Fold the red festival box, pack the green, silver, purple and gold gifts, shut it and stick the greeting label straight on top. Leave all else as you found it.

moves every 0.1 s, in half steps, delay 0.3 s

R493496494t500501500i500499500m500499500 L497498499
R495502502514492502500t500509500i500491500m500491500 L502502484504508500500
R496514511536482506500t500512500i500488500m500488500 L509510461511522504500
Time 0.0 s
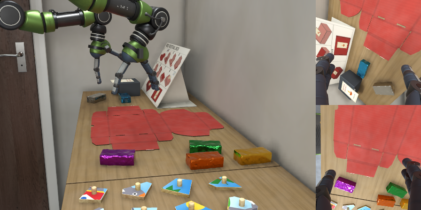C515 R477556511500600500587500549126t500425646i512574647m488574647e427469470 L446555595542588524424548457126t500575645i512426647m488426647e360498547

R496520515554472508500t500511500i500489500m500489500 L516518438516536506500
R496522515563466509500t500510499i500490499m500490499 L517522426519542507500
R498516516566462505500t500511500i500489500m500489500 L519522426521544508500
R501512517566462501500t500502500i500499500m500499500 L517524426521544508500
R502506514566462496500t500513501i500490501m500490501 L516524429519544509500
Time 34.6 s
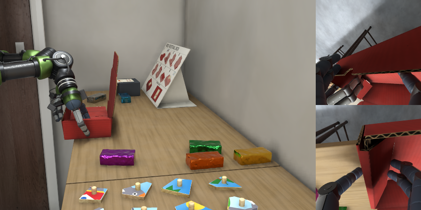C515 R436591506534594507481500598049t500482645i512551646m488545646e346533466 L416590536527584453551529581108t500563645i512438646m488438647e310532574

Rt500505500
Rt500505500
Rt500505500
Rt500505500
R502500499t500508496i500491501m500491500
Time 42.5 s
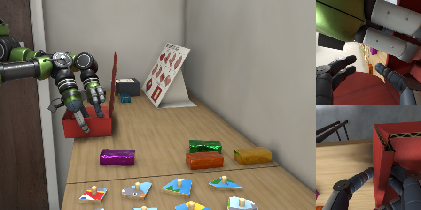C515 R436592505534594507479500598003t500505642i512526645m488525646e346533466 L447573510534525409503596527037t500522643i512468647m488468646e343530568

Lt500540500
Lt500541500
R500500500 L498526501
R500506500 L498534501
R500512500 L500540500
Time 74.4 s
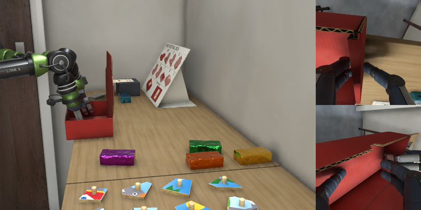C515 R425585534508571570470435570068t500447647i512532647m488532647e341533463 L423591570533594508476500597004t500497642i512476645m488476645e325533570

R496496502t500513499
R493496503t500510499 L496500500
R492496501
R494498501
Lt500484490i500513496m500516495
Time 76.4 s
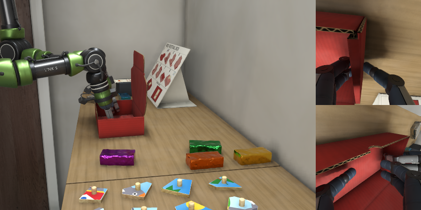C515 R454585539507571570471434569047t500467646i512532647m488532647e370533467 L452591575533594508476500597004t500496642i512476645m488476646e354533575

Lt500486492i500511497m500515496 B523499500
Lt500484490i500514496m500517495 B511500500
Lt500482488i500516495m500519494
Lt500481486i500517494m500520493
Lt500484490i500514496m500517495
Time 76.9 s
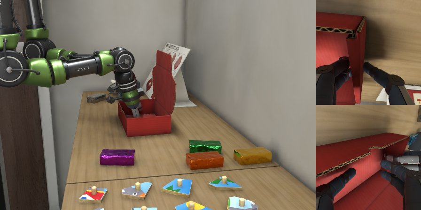C515 R475585543507571570471434569047t500467646i512532647m488532647e391533471 L473591579533594508476500597004t500496642i512475646m488476646e374533579

Lt500488492i500511497m500513496
hold
hold
Lt500485490i500513496m500515495
Lt500483488i500515495m500518494
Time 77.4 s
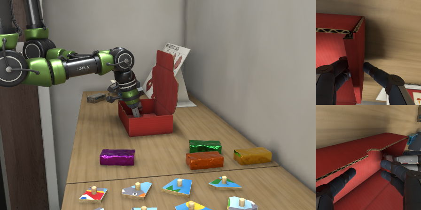C515 R474585543507571570470434569047t500467646i512532647m488532647e391533471 L473591578533594508476500597004t500496642i512475646m488476646e376533579

Lt500486492i500511497m500514496
Lt500487492m500513496
hold
Lt500487492
R498486501 L498500496t500492495i500507498m500508498
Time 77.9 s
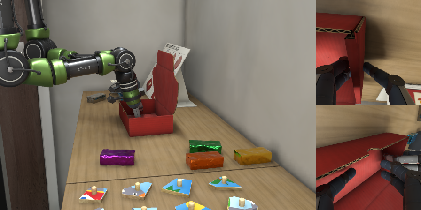C515 R475585543507571570470434569047t500467646i512532647m488532647e391533471 L473591578533594508476500597004t500496642i512475646m488476646e376533579

R497456499 L499500492500496500500t500499499i500501500m500501500
R507428497500496500500 L499500487502494499500t500501500i500499500m500499500
R528416489503484501500 L499498487t500502500i500497500m500497500
R543422483505478502500 L499492492t500503500i500496500m500496500
R537438481510480502500 L499486498500500500500t500509500i500494500m500493500
R523456474512488501500 L500470500t500528502i500486501m500486501
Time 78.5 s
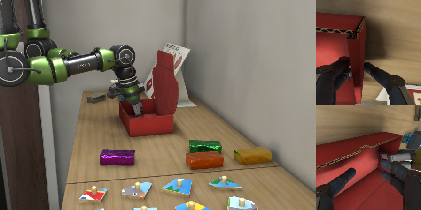C515 R475580543507571570470434569047t500467646i512532647m488532647e392533471 L473591578533594509474500597007t500498643i512475646m488475646e376533579

R516474462517492503500 L498446501
R516486447520494504500 L493420499497498499500t500523502i500492500m500493500
R517498435520494506500 L484398498490496498500t500512501i500499500m500501500
R518506433520494506500 L482396499478490495500i500504500m500504500
R517512440518496505500 L491412504459482492500i500506500m500506500
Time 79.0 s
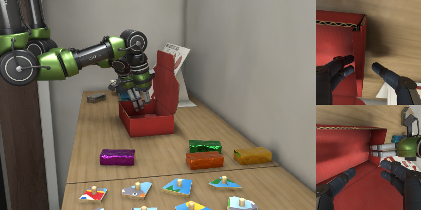C515 R481567538498566575464430561047t500467646i512532647m488532647e398533474 L473587577533594509474500596041t500520645i512462647m488463647e376533578

R514516452512498503500 L501432508442476489500i500507500m500506500
R508516468 L510446513433472487500t500501500
R504520480 L511450515427470485500
R500530491 L512452517427468485500
R498538496 L511454515427468485500
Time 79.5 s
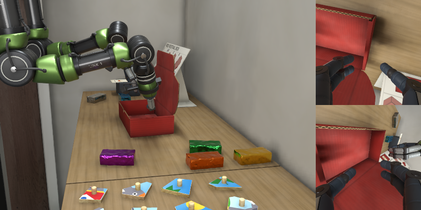C515 R485569525492554584465420549047t500467646i512532647m488532647e399533473 L472567577538592489464525590049t500532646i512466647m488467647e374533580

R493538499500500500500 L513456514427468489500
R492532497 L512460512426468492500
L514464511428468495500
R489522500t500492502 L514470511427468498500
Rt500488502 L513472509428468500500
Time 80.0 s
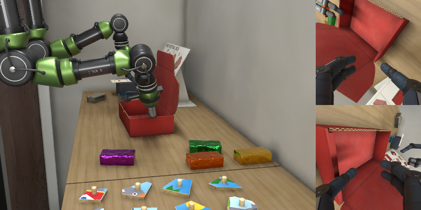C515 R486574523493554584464420548042t500472645i512532647m488532647e398533473 L475557579553572455451569554048t500533646i512468647m488468647e374533581

R491506504t500486502 L513474509425468503500
R494480505t500483503 L513472509424468506500
R491462519500502504500t500482502 L516472510423472509500
R480466553487506499500t500485502 L518470511424474510500
R472482583475508494500t500496500 L522468514424478510500
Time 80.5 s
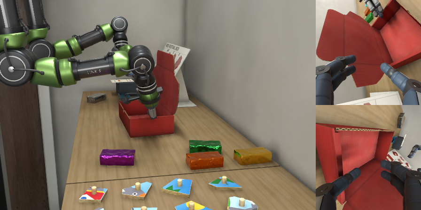C515 R486575523493556583463422550038t500476644i512532647m488532647e398533473 L478551581565546439445584505048t500533646i512468647m488468647e375533582

R465504593470508492500t500505500 L527466516424480510500
R472520579474506492500t500508499 L528470518432482509500
R482538552484504494500 L519480513455488507500
R490552526492504497500
R495560509497502499500
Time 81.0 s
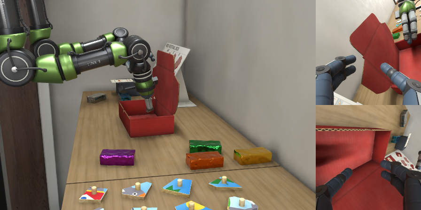C515 R482571534497565576464428560054t500460646i512532647m488532647e397533473 L483544583575516435443566451048t500533646i512468647m488468647e377533584

R496564500t500501500 L498498496
R497564499
R495562498
R489552500
R487538499
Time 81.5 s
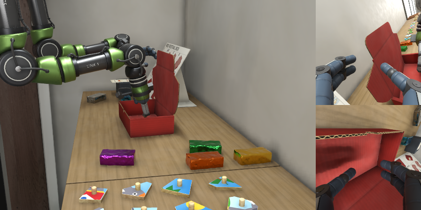C515 R480582541500571571464434566048t500467646i512532647m488532647e397533474 L486542585578506437444553436048t500533646i512468647m488468647e379532585

R487522499
Rt500495501
Rt500492502
Rt500490502
Rt500488503
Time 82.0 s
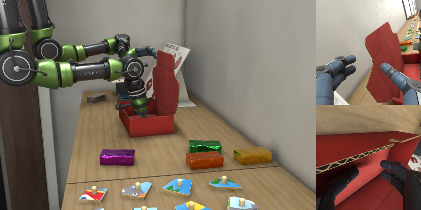C515 R479591541501570571463434566040t500474644i512532647m488532647e396533473 L486542585578506437444553436048t500533646i512468647m488468647e379532585

Rt500486503
Rt500485503
R491512500t500484503 L499498498
Rt500483503
Rt500481503
Rt500480503 L499498498
Rt500479503
Rt500478502
Rt500477502
Rt500476502 L501500497
Rt500475502 L526500471
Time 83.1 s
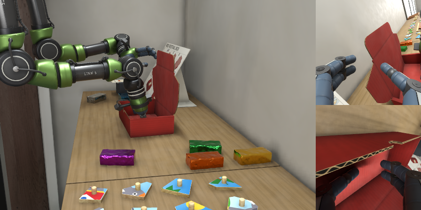C515 R479590541501570571463435566042t500473645i512532647m488532647e396533473 L486541585578506437444553436048t500533646i512468647m488468647e379532585

Rt500474502 L558500439499498498500
Rt500473502 L571498409
Rt500473501 L563498397
Rt500472501 L539500421513502490500
Rt500471501 L517502459530508473500
Rt500470501 L503502492544512462500
